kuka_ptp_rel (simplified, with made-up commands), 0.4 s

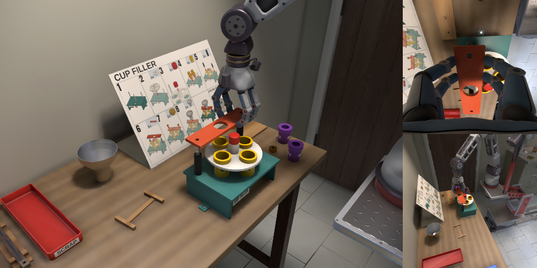R joints -23 15 115 0 49 -156, 721 180 187, 0 0 -100, -100 2 0, 45, tips 19 -30 146, 18 31 146, -18 31 146, -18 -30 146. Torso joints 374. Base. Camera 236 836 657, 57 -61 -55, -74 -68 -1

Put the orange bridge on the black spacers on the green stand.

PTP_REL {A1 0.46, A2 1.11, A3 0.70, A4 1.27, A5 -1.80, A6 -1.86}
GRIP(30.9)
